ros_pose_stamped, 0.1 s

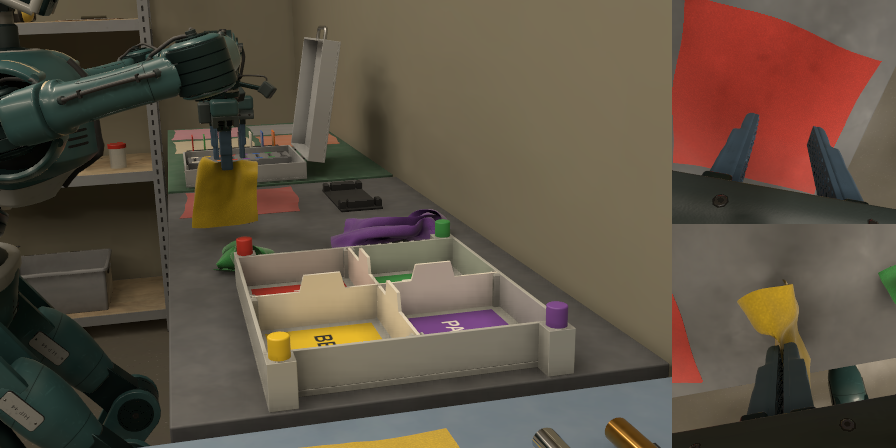R 384 -2 141, 0 2 -100, 1 -100 -2, 3. L 403 244 119, -1 0 -100, -100 0 1, 44. Base. Camera 308 -1485 401, 18 95 -25, 98 -19 -4
right_pose: {position: {x: 0.3839, y: -0.0023, z: 0.1412}, orientation: {x: -1.000, y: -0.005, z: 0.000, w: 0.008}}
right_gripper: {position: 0.0025}
left_pose: {position: {x: 0.4029, y: 0.2435, z: 0.1195}, orientation: {x: 0.708, y: -0.706, z: -0.004, w: 0.003}}
left_gripper: {position: 0.0442}
base: {forward: 0.0000, left: 0.0000, turn_left: 0.000}

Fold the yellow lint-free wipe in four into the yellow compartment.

right_pose: {position: {x: 0.3870, y: -0.0078, z: 0.1732}, orientation: {x: -1.000, y: -0.007, z: 0.000, w: 0.008}}
right_gripper: {position: 0.0000}
left_pose: {position: {x: 0.4029, y: 0.2434, z: 0.1194}, orientation: {x: 0.709, y: -0.706, z: -0.004, w: 0.003}}
base: {forward: 0.0000, left: -0.0002, turn_left: 0.000}
